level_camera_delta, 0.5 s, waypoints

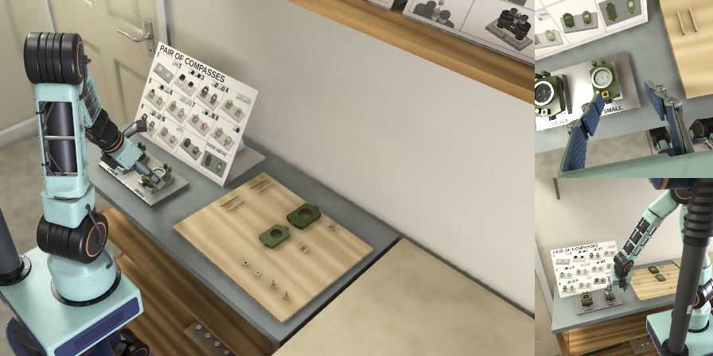R -303 1047 1220, 34 88 34, 72 0 -70, 74. Base. Camera 1147, 1 65 76, 100 -2 0

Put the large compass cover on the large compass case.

R700501468481502518509 B500500500
